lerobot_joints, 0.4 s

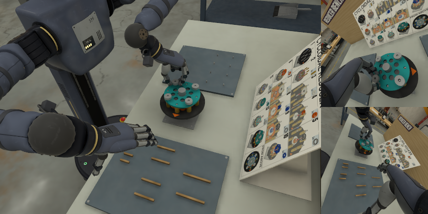R joints 113 65 -102 79 128 -79 -57, 540 -360 192, 0 0 -100, 34 94 0, 96, tips 15 -26 115, 21 119 115, 4 121 117, -12 121 113, -28 117 92. L joints 109 8 -102 104 79 -102 133, 482 2 114, 0 0 -100, -76 -64 0, 19, tips 14 -29 125, 24 -63 125, 7 -63 126, -10 -40 66, -21 -39 60. Torso joints 642. Base. Camera 830 -571 707, -41 55 -73, 85 51 -9
{"right_j1.pos": 112.7, "right_j2.pos": 64.9, "right_j3.pos": -102.2, "right_j4.pos": 78.9, "right_j5.pos": 128.4, "right_j6.pos": -79.1, "right_j7.pos": -56.6, "right_grip.pos": 100, "right_thumb_x.pos": 15.1, "right_thumb_y.pos": -26.3, "right_thumb_z.pos": 114.8, "right_index_x.pos": 21.4, "right_index_y.pos": 119.4, "right_index_z.pos": 115.2, "right_middle_x.pos": 4.0, "right_middle_y.pos": 120.5, "right_middle_z.pos": 116.6, "right_ring_x.pos": -12.0, "right_ring_y.pos": 120.6, "right_ring_z.pos": 112.8, "right_little_x.pos": -28.2, "right_little_y.pos": 117.2, "right_little_z.pos": 92.0, "left_j1.pos": 108.8, "left_j2.pos": 7.6, "left_j3.pos": -102.4, "left_j4.pos": 103.7, "left_j5.pos": 79.0, "left_j6.pos": -102.0, "left_j7.pos": 132.6, "left_grip.pos": 20, "left_thumb_x.pos": 14.2, "left_thumb_y.pos": -28.6, "left_thumb_z.pos": 124.7, "left_index_x.pos": 24.2, "left_index_y.pos": -62.9, "left_index_z.pos": 125.2, "left_middle_x.pos": 6.7, "left_middle_y.pos": -62.8, "left_middle_z.pos": 125.7, "left_ring_x.pos": -9.9, "left_ring_y.pos": -39.8, "left_ring_z.pos": 66.3, "left_little_x.pos": -20.9, "left_little_y.pos": -39.0, "left_little_z.pos": 59.9, "t1.pos": 642.4, "forward.pos": 0.0, "left.pos": 0.0, "turn_left.pos": 0.0}

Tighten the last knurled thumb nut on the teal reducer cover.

{"right_j1.pos": 112.5, "right_j2.pos": 64.9, "right_j3.pos": -102.2, "right_j4.pos": 78.8, "right_j5.pos": 128.4, "right_j6.pos": -79.1, "right_j7.pos": -56.7, "right_grip.pos": 100, "right_thumb_x.pos": 14.9, "right_thumb_y.pos": -25.9, "right_thumb_z.pos": 114.6, "right_index_x.pos": 21.3, "right_index_y.pos": 119.4, "right_index_z.pos": 115.1, "right_middle_x.pos": 4.0, "right_middle_y.pos": 120.2, "right_middle_z.pos": 116.5, "right_ring_x.pos": -12.0, "right_ring_y.pos": 120.6, "right_ring_z.pos": 112.7, "right_little_x.pos": -28.0, "right_little_y.pos": 117.2, "right_little_z.pos": 91.9, "left_j1.pos": 108.2, "left_j2.pos": 21.9, "left_j3.pos": -102.1, "left_j4.pos": 116.6, "left_j5.pos": 65.6, "left_j6.pos": -78.5, "left_j7.pos": 94.6, "left_grip.pos": 2, "left_thumb_x.pos": 16.5, "left_thumb_y.pos": -43.9, "left_thumb_z.pos": 120.4, "left_index_x.pos": 22.9, "left_index_y.pos": -56.5, "left_index_z.pos": 123.2, "left_middle_x.pos": 5.8, "left_middle_y.pos": -57.3, "left_middle_z.pos": 123.1, "left_ring_x.pos": -9.8, "left_ring_y.pos": -39.8, "left_ring_z.pos": 61.4, "left_little_x.pos": -20.1, "left_little_y.pos": -39.5, "left_little_z.pos": 55.1, "t1.pos": 643.0, "forward.pos": 0.0, "left.pos": 0.0, "turn_left.pos": 0.0}
